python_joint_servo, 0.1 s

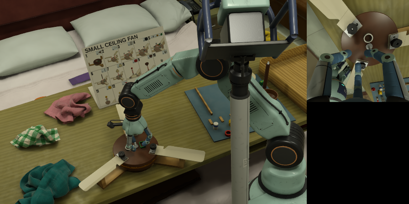R joints -47 31 93 -9 51 104, 352 386 125, 0 -1 -100, 62 -79 1, 37, tips 0 -26 146, 23 14 146, -23 14 146. Torso joints 266. Base. Camera -707 728 1290, 70 -28 -65, -42 -91 -6
arm.servo_j([-0.819, 0.536, 1.628, -0.149, 0.887, 1.812])
arm.gripper.move(0.037)
arm.move_thumb(0.000, -0.026, 0.146)
arm.move_index(0.023, 0.014, 0.146)
arm.move_middle(-0.023, 0.014, 0.146)
torso.move(0.266)
base.move(0.000, 0.000, 0.000)

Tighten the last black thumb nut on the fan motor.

arm.servo_j([-0.842, 0.584, 1.538, -0.136, 0.926, 1.499])
